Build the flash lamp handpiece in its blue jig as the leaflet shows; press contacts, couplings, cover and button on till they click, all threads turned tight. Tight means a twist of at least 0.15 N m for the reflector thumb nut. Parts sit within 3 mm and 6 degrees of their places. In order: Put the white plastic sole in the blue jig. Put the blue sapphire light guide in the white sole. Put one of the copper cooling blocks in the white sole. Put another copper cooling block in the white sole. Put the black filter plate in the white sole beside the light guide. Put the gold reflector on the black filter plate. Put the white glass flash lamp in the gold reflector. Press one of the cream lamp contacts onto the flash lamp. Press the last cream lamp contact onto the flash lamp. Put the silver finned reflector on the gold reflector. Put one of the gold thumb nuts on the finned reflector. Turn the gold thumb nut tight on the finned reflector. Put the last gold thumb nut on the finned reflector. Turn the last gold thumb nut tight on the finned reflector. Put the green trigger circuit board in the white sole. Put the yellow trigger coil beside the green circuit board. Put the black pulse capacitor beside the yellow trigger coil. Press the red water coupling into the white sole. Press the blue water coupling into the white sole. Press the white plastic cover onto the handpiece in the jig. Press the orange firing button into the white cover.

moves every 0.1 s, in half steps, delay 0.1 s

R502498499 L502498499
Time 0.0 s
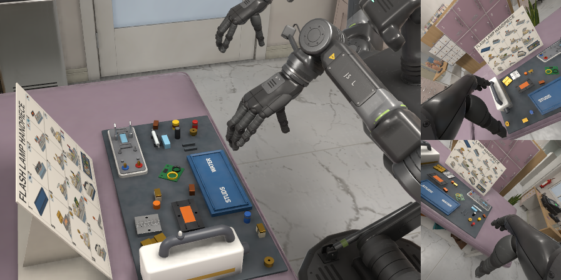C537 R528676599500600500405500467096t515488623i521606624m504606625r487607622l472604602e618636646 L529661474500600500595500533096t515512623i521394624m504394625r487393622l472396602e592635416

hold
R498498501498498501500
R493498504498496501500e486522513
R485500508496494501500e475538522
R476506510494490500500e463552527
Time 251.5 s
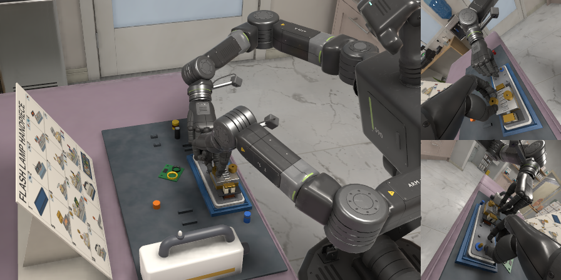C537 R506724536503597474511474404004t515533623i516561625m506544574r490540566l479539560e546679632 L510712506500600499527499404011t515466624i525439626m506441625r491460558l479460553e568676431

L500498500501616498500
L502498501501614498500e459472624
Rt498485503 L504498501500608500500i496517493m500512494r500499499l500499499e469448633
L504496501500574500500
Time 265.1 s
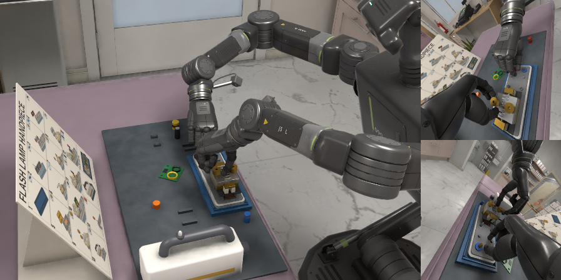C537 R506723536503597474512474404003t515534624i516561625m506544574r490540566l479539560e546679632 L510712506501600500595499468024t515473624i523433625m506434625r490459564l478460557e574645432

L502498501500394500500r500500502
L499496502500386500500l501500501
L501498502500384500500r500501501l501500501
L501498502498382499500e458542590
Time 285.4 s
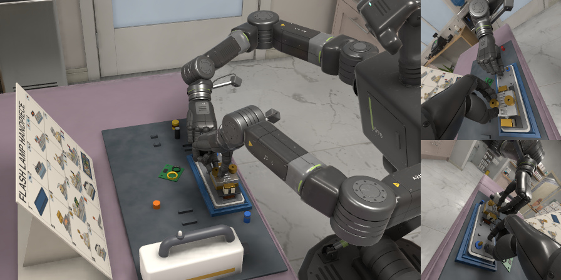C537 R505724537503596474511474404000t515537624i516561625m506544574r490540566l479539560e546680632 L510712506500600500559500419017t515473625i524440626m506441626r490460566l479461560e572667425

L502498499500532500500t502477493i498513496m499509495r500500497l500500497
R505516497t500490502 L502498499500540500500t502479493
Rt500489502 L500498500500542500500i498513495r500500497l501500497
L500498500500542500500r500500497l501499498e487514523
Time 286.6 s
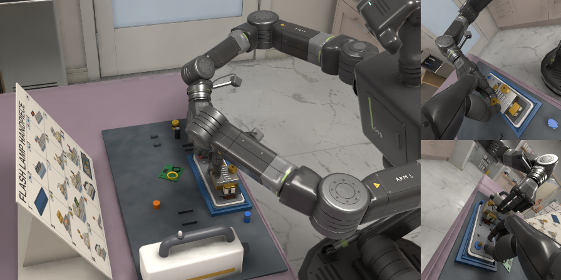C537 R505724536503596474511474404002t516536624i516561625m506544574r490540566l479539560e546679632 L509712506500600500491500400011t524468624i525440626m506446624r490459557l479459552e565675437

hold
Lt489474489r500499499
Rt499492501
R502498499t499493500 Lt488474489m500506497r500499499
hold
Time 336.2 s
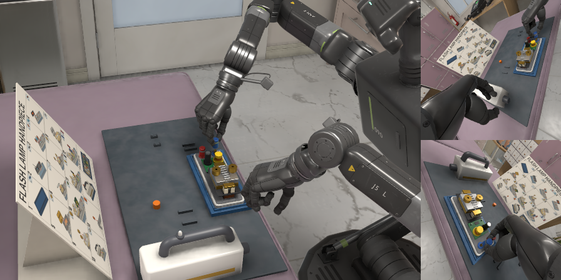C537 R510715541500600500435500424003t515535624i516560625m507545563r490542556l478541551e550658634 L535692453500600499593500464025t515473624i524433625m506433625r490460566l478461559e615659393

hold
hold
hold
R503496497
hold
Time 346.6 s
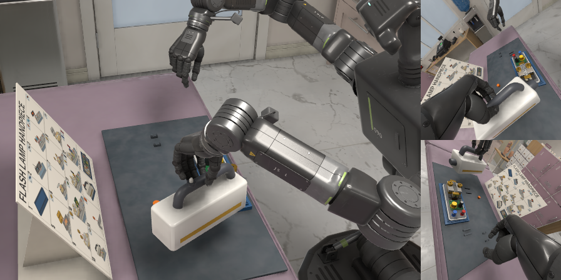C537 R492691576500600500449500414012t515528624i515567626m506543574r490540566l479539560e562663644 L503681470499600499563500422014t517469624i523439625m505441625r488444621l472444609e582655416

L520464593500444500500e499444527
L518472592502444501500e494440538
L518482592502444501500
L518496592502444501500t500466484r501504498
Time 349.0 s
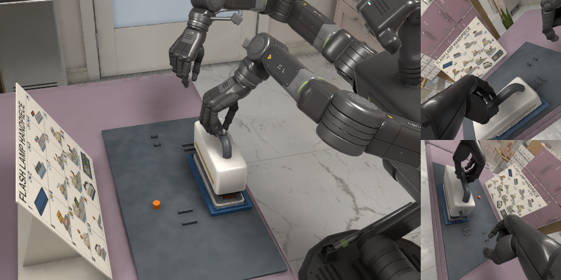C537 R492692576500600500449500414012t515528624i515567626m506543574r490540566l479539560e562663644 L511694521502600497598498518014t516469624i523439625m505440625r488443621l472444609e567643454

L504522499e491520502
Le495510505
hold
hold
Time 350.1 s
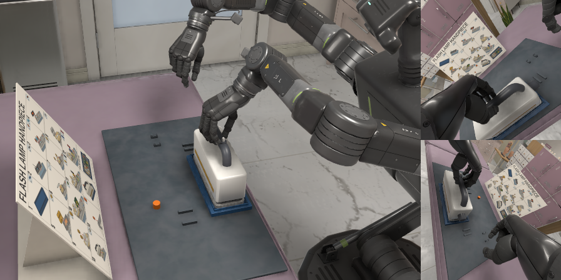C537 R492692576500600500449500414012t515528624i515567626m506543574r490540566l479539560e562663644 L511698521503600497598498519014t516469624i523439625m505440625r488443621l472444609e566646454

L502506499
L502506499
L502504499
hold
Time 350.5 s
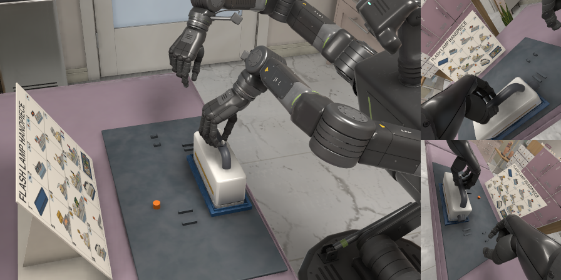C537 R492692576500600500449500414012t515528624i515567626m506543574r490540566l479539560e562663644 L511700521502600497598498519015t516469624i523439625m505440625r488443621l472444609e565647453

hold
L502508499
L502514499e491524502
L502518499t502465484i496522491m500512494r500503499e489530501
L502522499e489532501
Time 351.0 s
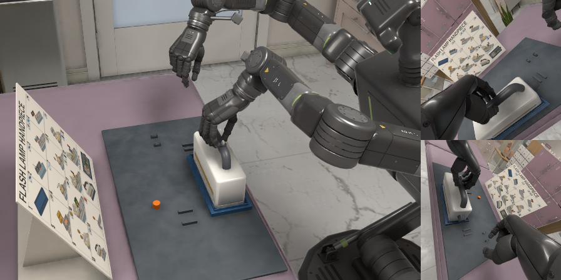C537 R493691576500600500449500414012t515528624i515567626m506543574r490540566l479539560e562663644 L511700521502600497598499519015t516469624i523439625m505441625r488443621l472444609e565648453

L503524497
L504526495t505465484i503519493m501511496
hold
L504522495
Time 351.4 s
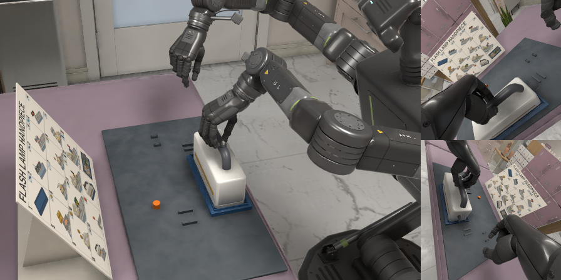C537 R493692576500600500449500414012t515528624i515567626m506543574r490540566l479539560e562662644 L511701522501600497598499518015t515470624i518440625m504441625r488443621l472444609e564651453

L503508497
L502494499
L502492499
hold
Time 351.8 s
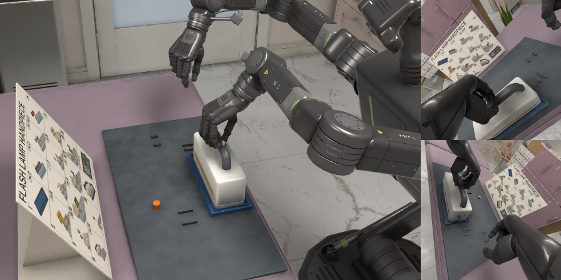C537 R492692576500600500449500414012t515528624i515567626m506543574r490540566l479539560e562663644 L511700521503600497598498518015t516469624i520440625m505441626r488443621l472444609e564651453

hold
hold
hold
hold
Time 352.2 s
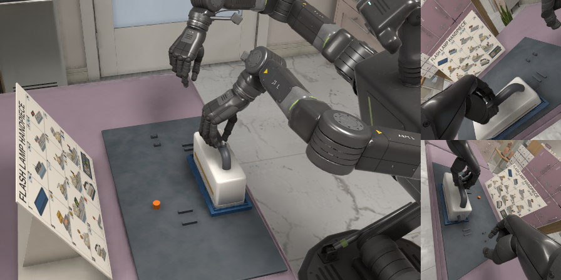C537 R492691576500600500449500414012t515528624i515567626m506543574r490540566l479539560e562663644 L511700521502600497598498518015t516469624i520439625m505440626r488443621l472444609e564650453

Rt500498500i500501500 L502496499t502473490i500515494m500509496
R502498499500498500500t500492500i500507500 Lt501490498i500505499m500503499r500501500
Rt500491500i500509500 Lt500501500i500499500m500499500r500499500l500499500
R502500492500500500500 Li500499500r500498500l500498500
R494508463500504500500 L504496499t500501500i500498500m500498500r500498500l500497500
R485516427500506500500 L505492495t500502500i500498500m500498500r500497500l500497500
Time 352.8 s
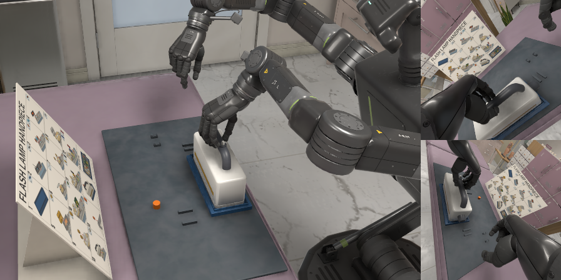C537 R492692575500600500449500414025t514519624i515575626m506544574r490540566l479539560e561662643 L511700521502600497598498519019t516472624i520437626m504439626r488442621l472443609e564650453

R478524394502506501500 L509476482500504500500t500505499i500495499m500493499r500493500l500493500
R474528377502506501500e435456436 L515458461500510500500t499504500i500494499m500493499r500491500l500489500
R473532366500508500500e428456422 L528452423502520501500t499502500i500496500m500495499l500491500
R472530368499510502500e430462414 L541458389502530501500l501493500
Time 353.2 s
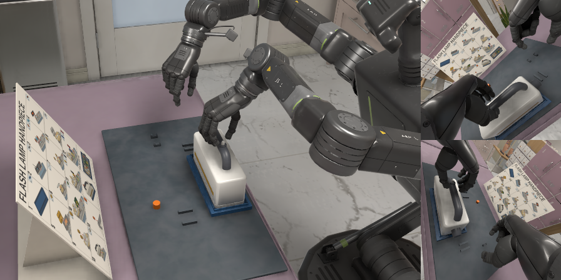C537 R487697554501600501445501416026t514519624i515576626m506544574r490540566l479539560e548654631 L513694516502600497599498514029t516475624i521432625m504432625r488434621l472434609e567648444

R474532364499510502500e428472401 L547468368502534501500
R472530363499508502500e432474392 L550474364502536501500
R472534368498508501500e438482385 L547492368502536499500
R470532369498508501500 L547500370502536501500
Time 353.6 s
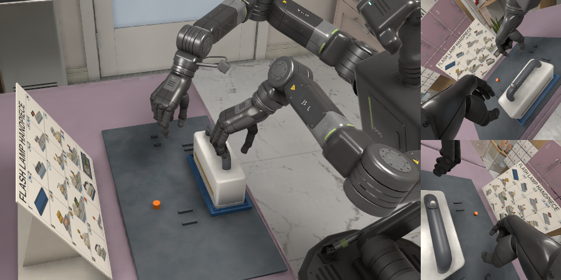C537 R482704527501600501440501420026t514519624i515576626m506544574r490540566l479539560e535648610 L522689491500600498600499490029t515475624i521431626m504431625r488432621l473429609e584652415

R471534372499508502500 L543508381502532501500e598542403
R473540374499508502500 L540508395502528501500
R479554403499508502500 L531510419502522501500
R487570436 L522514442500516500500
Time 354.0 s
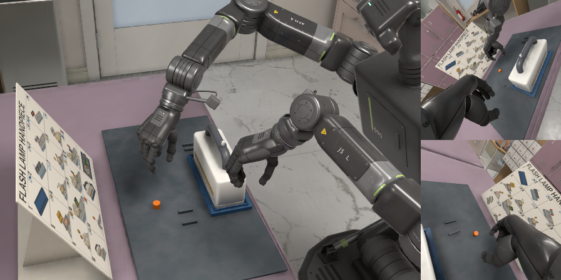C537 R476710504501600501437501423026t514519624i515576626m506544574r490540566l479539560e529648591 L529690470499600499596500472029t515475624i521431626m504431625r488432622l473429609e598658401

R491568473 L510506472
R498556493 L504500493
R499534502
hold
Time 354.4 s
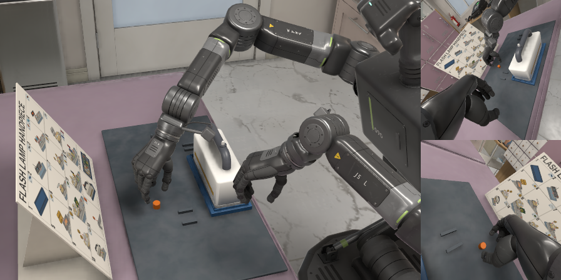C537 R475725496501600500435501424026t514519624i515576626m506544574r490540566l479539560e525656582 L532692462499600499594501465029t515475624i521431626m504431625r488432621l473429609e606662396

hold
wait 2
R501498502
R501498504 L499498502
R501498504
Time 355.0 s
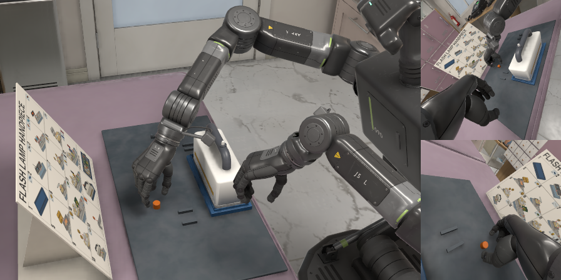C537 R474726496500600500435500424026t514519624i515576626m506544574r490540566l479539560e525656582 L532692462499600499594500465029t515475624i521431626m504431625r488432621l473429609e605662396

L501498502
hold
L501498502500502500500
hold
R502504501t500506500i500493500e500496492
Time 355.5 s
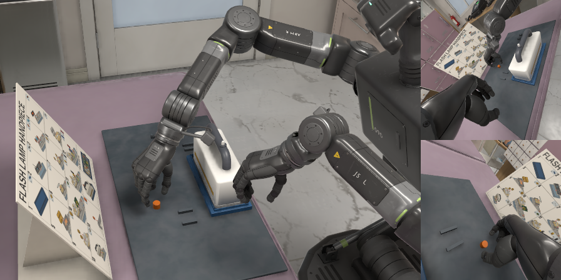C537 R474726496500600500435500424026t514519624i515576626m506544574r490540566l479539560e525656582 L531692463499600499594500465029t515475624i521431626m504431625r488432621l473429609e605662396

R502512501499502502500e498502491
R502518501t500506500i500493500e498508493
R502522501t500505500i500493500e495516495
R501520502t500504500i500493500e495516495
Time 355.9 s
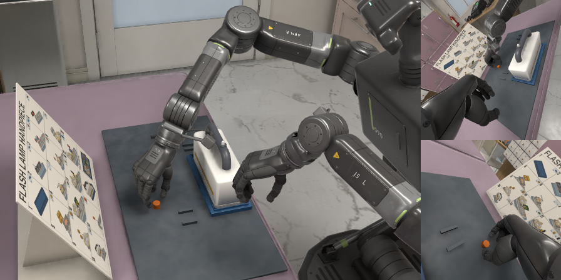C537 R474729496499600500434500425016t515525624i515569626m506544574r490540566l479539560e525656581 L531692463499600499593500464029t515475624i521431626m504431625r488432621l473429609e605662396

R501512502t500504500i500493500e497510495
Rt500505500i501493500
Rt500505500i501493500
Rt500505500i501493500
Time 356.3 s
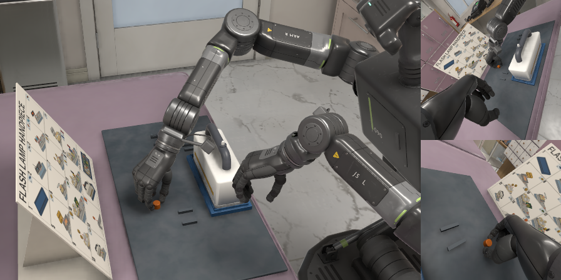C537 R474731496499600500434500425007t515530625i516561626m506544574r490540566l479539560e525657581 L531692463499600499593500464029t515475624i521431626m504431625r488432622l473429609e605662396

Rt501503499i501494498
Rt501510497i502488496m500500498r500500498l500501498
Rt502517494i503483492m500500497r500500497l501500497
Rt502519494i503483493m500500497l501500497
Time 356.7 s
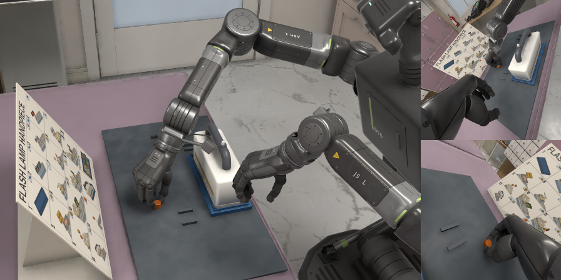C537 R474731496500600500434500425006t515530625i516558626m506544573r490540565l479539558e524657581 L531692463499600499593500464029t515475624i521431626m504431625r488432621l473429609e605662396

Rt502520494i503482493m500500497r500500497l501500497
R502480501t502519494m500500497r500500497
R502450501m500500497l500500498
R505414504m500500497r500500497l500500498
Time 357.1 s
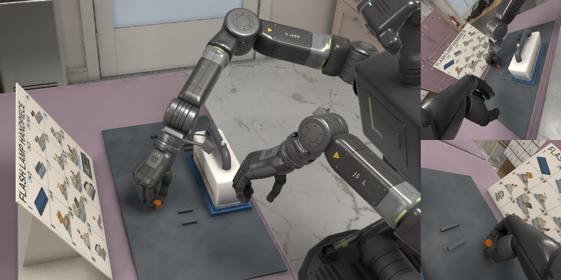C537 R474729496500600500434500425004t514531624i516558626m506544570r490540561l479539555e525656582 L531692463499600499593500464029t515475624i521431626m504431625r488432621l473429609e605662396

R513390506e514456516
R530382512t503518494m500500497r500501497l500501498e519442520
R548386520e526440532
R567396529m500500497r499501498e531442544
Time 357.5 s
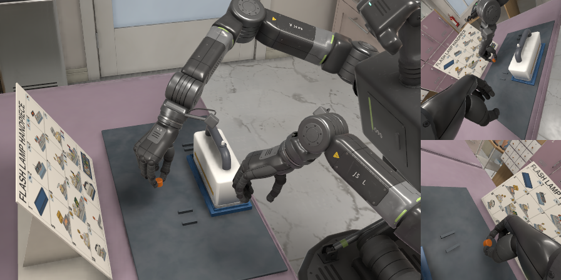C537 R478708497499600500434499425004t514531624i516558626m506544566r491541558l479540553e529645587 L531692463499600499593500464029t515475624i521431626m504431625r488432621l473429609e605662396

R578402534m500500497r499501498l500501499e537446554
R587420537e540454559
R598444542e540464559
R600470542m500501499r500502499l500501499e538474558
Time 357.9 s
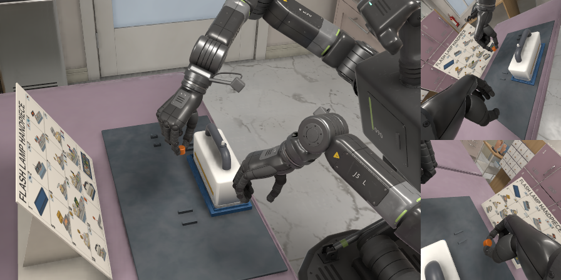C537 R493690504499600500434499425004t515532624i516558626m507544563r490542556l478541552e537635599 L531692463499600499593500464029t515475624i521431626m504431625r488432621l473429609e605662396

R593494540e529490554
R576508532e513510543
R560514525e504520532
R537512515
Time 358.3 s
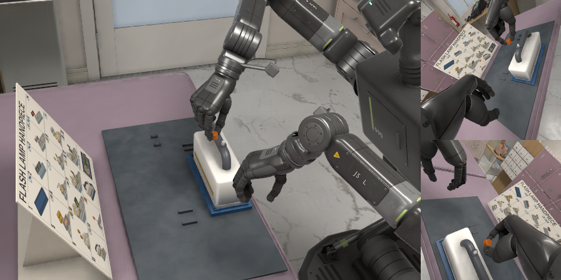C537 R510689512499600500434499425005t515532624i516558626m507545562r490543556l478542551e541635609 L531692463499600499593500464029t515475624i521431626m504431625r488432621l473429609e605662396

R519506507500500500500
hold
R504498501
hold
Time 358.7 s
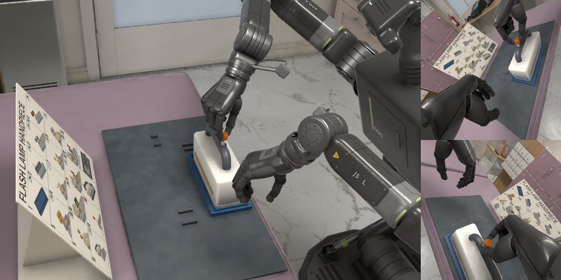C537 R514691513499600500434499425005t515532624i516558626m507545562r490543556l478542551e542635610 L531692463499600499593500464029t515475624i521431626m504431625r488432622l473429609e605662396

hold
R500500500
R499502502499500504500
R499506502t504518494
R501506502
